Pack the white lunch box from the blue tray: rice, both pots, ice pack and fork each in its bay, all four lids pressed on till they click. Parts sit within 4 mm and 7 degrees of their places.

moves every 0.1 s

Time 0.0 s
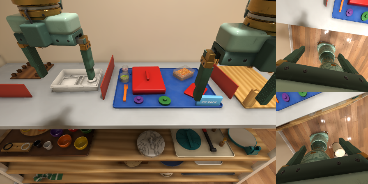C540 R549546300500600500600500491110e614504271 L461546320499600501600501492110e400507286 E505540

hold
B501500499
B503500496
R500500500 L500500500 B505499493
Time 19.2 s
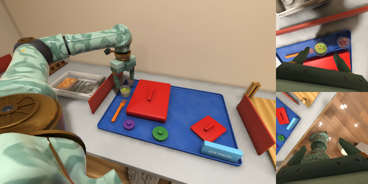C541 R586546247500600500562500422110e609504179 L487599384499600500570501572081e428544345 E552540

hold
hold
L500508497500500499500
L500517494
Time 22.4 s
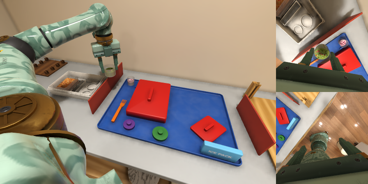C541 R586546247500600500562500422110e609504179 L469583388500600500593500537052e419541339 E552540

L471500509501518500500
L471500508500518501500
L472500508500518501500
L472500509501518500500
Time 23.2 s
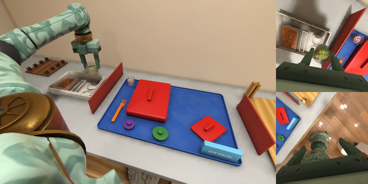C541 R586546247500600500562500422110e609504179 L447584395500600500599500485052e412541333 E552540

L486507504501513500500
L483518505501506500500
L485524504
L492523502
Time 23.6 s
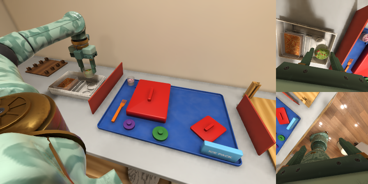C541 R586546247500600500562500422110e609504179 L441592397500600500597500477052e410542332 E552540

L498516500
L500507499
hold
hold
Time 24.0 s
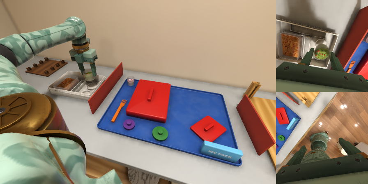C541 R586546247500600500562500422110e609504179 L441595397500600500597500477052e410542331 E552540

L499507501
L498515502
L498520501
L499520500
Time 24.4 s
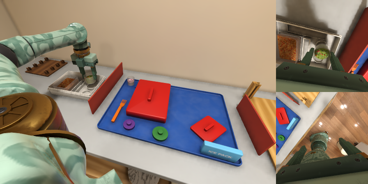C541 R586546247500600500562500422110e609504179 L440602397500600500597500477052e410542332 E552540

L500518499
L500514499
L500511500
L500508500
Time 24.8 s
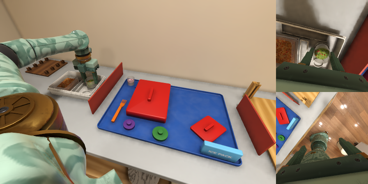C541 R586546247500600500562500422110e609504179 L440608397500600500597500476052e411542332 E552540

L500507500
L500506499
L500504500
L500501500
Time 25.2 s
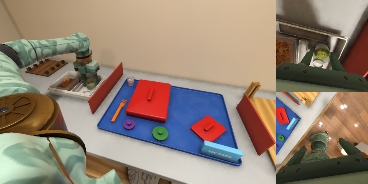C541 R586546247500600500562500422110e609504180 L440610397500600500597500477052e411543333 E552540

hold
hold
L500500500500501500512
L500499500
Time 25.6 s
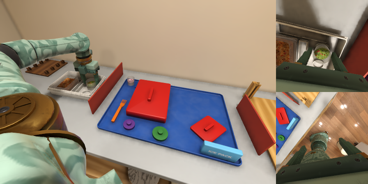C541 R586546247500600500562500422110e609504179 L440610397500600500597500476064e411543333 E552540

hold
hold
hold
L500497500
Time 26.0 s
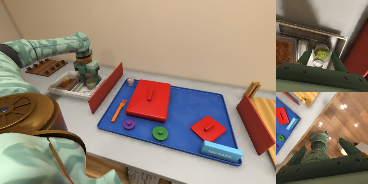C541 R586546247500600500562500422110e609504179 L440610397500600500597500476064e411543333 E552540

L500486500
L500472499e497502498
L500462499
L501459500500499500500
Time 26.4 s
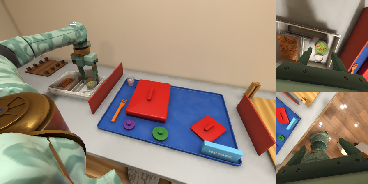C541 R586546247500600500562500422110e609504180 L441597397500600500597500476064e410543332 E552540

L509466501500497500500
L518475502499494500500
L526486503499489500500
L529495504499484501500
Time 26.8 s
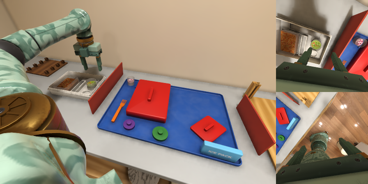C541 R586546247500600500562500422110e609504179 L449588399500600500599500488064e413542335 E552540

L534500505500482500500
L537501505500482500500
L538500505500482500500
L538500505500482500503
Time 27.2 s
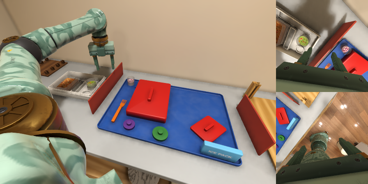C541 R586546247500600500562500422110e609504179 L464589401500600500599500515064e422542342 E552540

L538501505500482500500
L538501505500482500500
L538500505500482500500
L537500506500482500500
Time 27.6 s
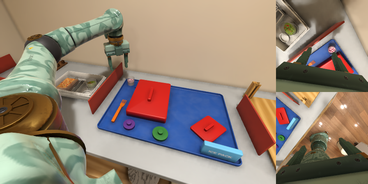C541 R586546247500600500562500422110e609504179 L481589404499600500591501541067e434543348 E552540

L528500504500482500500
L521502503500483499500
L519509503501489499500
L521517503501495500500e515502504
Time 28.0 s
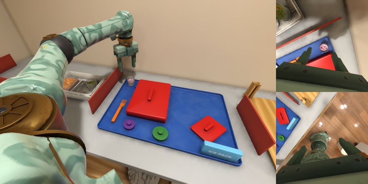C541 R586546247500600500562500422110e609504180 L491592405500600500581500559067e442543351 E552540

L515521502e511502503
L506519501
L500512499
hold
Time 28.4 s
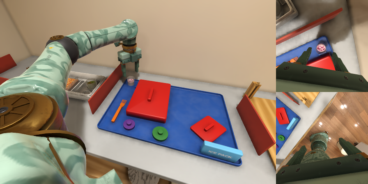C541 R586546247500600500562500422110e609504179 L493599406499600500581500559067e446545352 E552540

hold
L500499500
L500501500
L499509498
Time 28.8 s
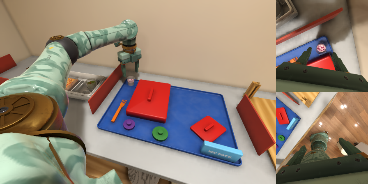C541 R586546247500600500562500422110e609504179 L493600406500600500581500559067e445545352 E552540

L499517497
L499521497
L500520498
L499516499
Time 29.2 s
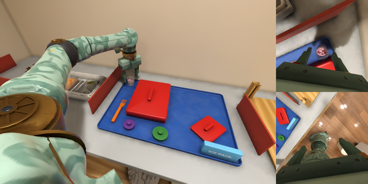C541 R586546247500600500562500422110e609504179 L493608405500600500581500559067e445547352 E552540

L499511500
L500505500
L500501500
hold
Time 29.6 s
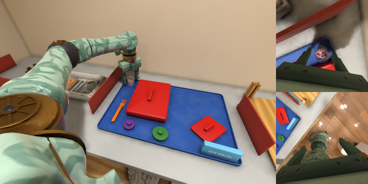C541 R586546247500600500562500422110e609504179 L493611405500600500581500559067e445548352 E552540

hold
L500499499500500499460
L500499499500500499460
L499499500500500500460
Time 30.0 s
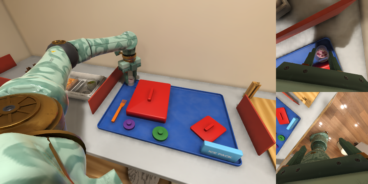C541 R586546247500600500562500422110e609504179 L493610405500600500581500559041e444548352 E552540

L500500500500500500460
hold
hold
hold
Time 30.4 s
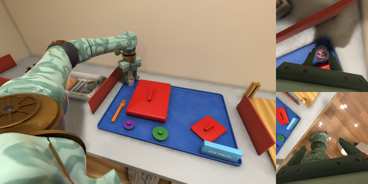C541 R586546247500600500562500422110e609504179 L493610405500600500581500559041e445548352 E552540

hold
L499493500
L499480500
L500467499
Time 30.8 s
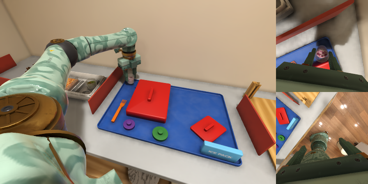C541 R586546247500600500562500422110e609504179 L493605405501600500581499559041e444547351 E552540

L500460499
L499457499
L497457499
L491464496499503501500
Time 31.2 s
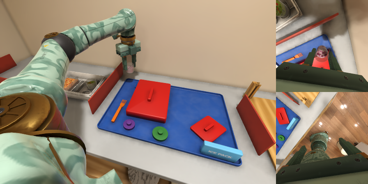C541 R586546247500600500562500422110e609504179 L492587405501600501581499559041e444542352 E552540

L483476493499507501500
L474488489500512500500
L466496486500516500500
L461500484500517500500
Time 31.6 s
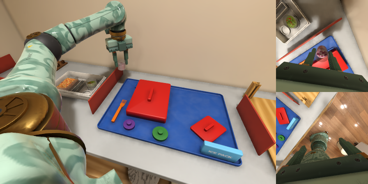C541 R586546247500600500562500422110e609504179 L481583400500600501591499542041e434541348 E552540

L459501484499518500500
L459501484499518500500
L459501483500518500500
L459501483500518500500
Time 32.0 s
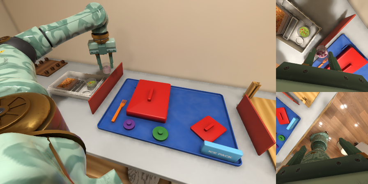C541 R586546247500600500562500422110e609504179 L463583393500600501599499517041e419541339 E552540

L459501483499518500500e471503477
L459501484499518500500e473505475
L459501484500517500500e475505475
L464501486500517501500e480505478
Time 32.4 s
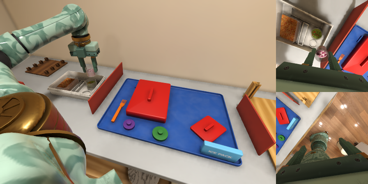C541 R586546247500600500562500422110e609504179 L446584386501600500600499491041e407543329 E552540

L475501489500517501500
L482508492500513500500
L482518493500506500500
L483523494
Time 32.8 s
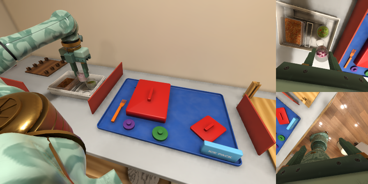C541 R586545247500600500562500422110e609503179 L438589382500600500597500476041e402545322 E552540

L491521497
L498515499
L501507500e500504500
Le500503500
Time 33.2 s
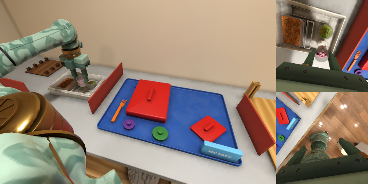C541 R586546247500600500562500422110e609504179 L437595382500600500597500476041e401547320 E552540

hold
hold
L499508500
L499516500
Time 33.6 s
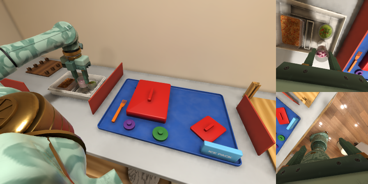C541 R586546247500600500562500422110e609504180 L436597382500600500597500476041e401548320 E552540

L499520499
L499520499e499508498
L500519500
L500516500
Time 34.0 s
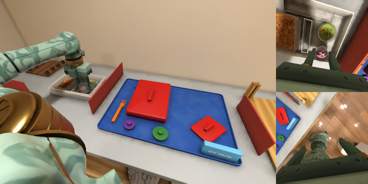C541 R586546247500600500562500422110e609504179 L436606382500600499597500476041e401550319 E552540

L500512500
L500508499
L500507500
L500507500
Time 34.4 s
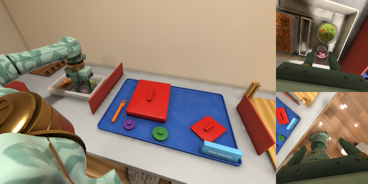C541 R586546247500600500562500422110e609504180 L437610382500600500597500476041e401550320 E552540

L499504500
L499501500
hold
hold
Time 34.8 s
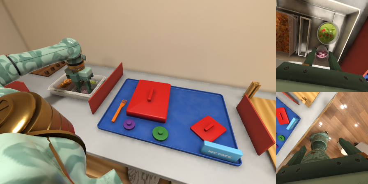C541 R586546247500600500562500422110e609504180 L437610382500600500597499476041e401551320 E552540

L499499500500500501513
hold
hold
hold
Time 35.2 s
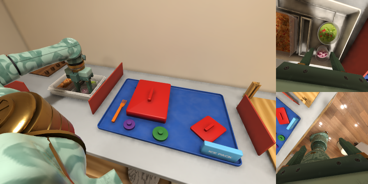C541 R586546247500600500562500422110e609504179 L436610382500600499597500476054e401550320 E552540

hold
L500497500
L500485500
L500470499e499498498
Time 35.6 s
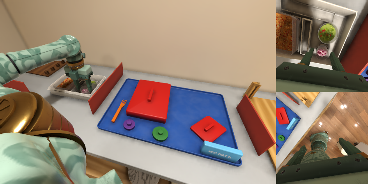C541 R586546247500600500562500422110e609504179 L436606382500600500597500476054e401550320 E552540

L501460498
L503457498500501499500
L511465493500503500500
L520476487499506500500
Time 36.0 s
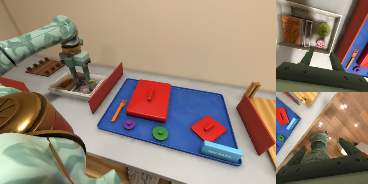C541 R586546247500600500562500422110e609504179 L440590380500600501596500473054e401546320 E552540

L531489482499511500500e504497506
L539496478499515500500e504500506
L544500474500517500500e507500510
L547500471500517500500e510498513
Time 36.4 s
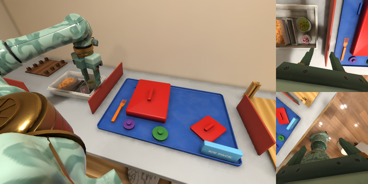C541 R586546247500600500562500422110e609504179 L456589371500600501588501453054e403546323 E552540

L548500471499517500500e513497517
L549501470499517500500
L549500471499517499500
L548500471499518499500
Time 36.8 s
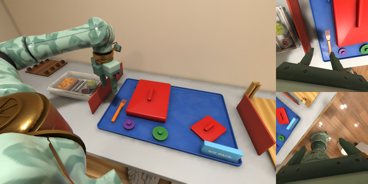C541 R586546247500600500562500422110e609504179 L477589359499600500574501433054e409543331 E552540

L548500471499518499500
L549501471500517500500
L549501471500517500500
L549500471499517499500
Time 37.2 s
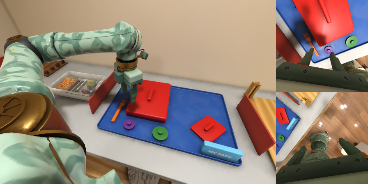C541 R586546247500600500562500422110e609504179 L498589347499600500554501416054e424542343 E552540

L548500471499517499500e548494524
L548500471500517499497
L549499471500517499500
L549500471499517500500
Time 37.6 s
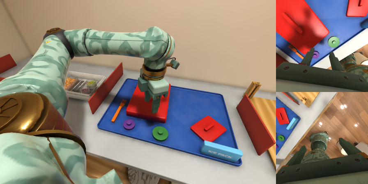C541 R586546247500600500562500422110e609504180 L518589335499600500532500405051e446540352 E552540

L549500472499518499500
L548500472500517499500
L549500471500517499500
L549501471500517499500
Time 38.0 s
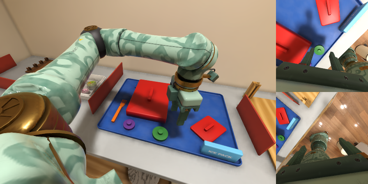C541 R586546247500600500562500422110e609504180 L539589323499600500507500400051e472538354 E552540

L549501472500517499500
L548500472500517499500
L547500473500518499500
L544500475500517499500
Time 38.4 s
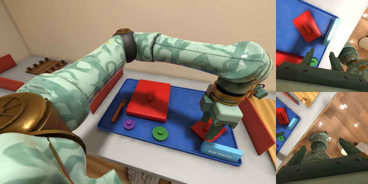C541 R586546247500600500562500422110e609504180 L559590312499600500481500402051e495539349 E552540

L535501480500514499500
L526504485500510498500
L517510491500506498500
L511515494
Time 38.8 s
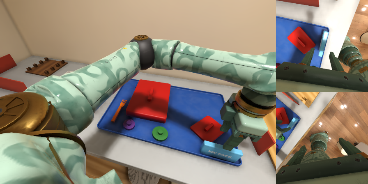C541 R586546247500600500562500422110e609504180 L569593306499600500468500405051e507542343 E552540

L506511497
hold
hold
hold
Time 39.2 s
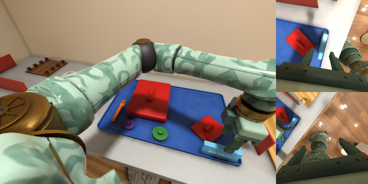C541 R586546247500600500562500422110e609504179 L571595306500600500468500405051e509544342 E552540

hold
L501510499500499500500
L502520499
L502524499e501521498
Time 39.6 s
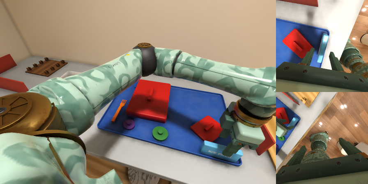C541 R586546247500600500562500422110e609504179 L571600305500600500469500405051e509546342 E552540

L501522500
L500518500
L499513499
L499506499
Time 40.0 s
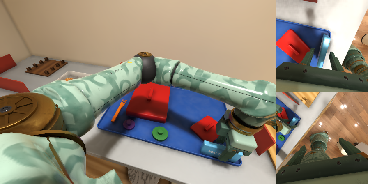C541 R586546247500600500562500422110e609504179 L571607305500600500469500405051e509553341 E552540

hold
hold
L500499500500500500460
L500499500500500500460
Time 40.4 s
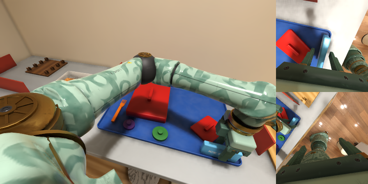C541 R586546247500600500562500422110e609504179 L571607305500600500469500405033e509553341 E552540

L500499500500500500460
L499500500500500500482
hold
hold
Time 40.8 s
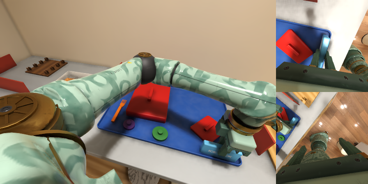C541 R586546247500600500562500422110e609504179 L571607305500600500469500405017e509553341 E552540

L500497499
L500486499
L500471500
L499461500
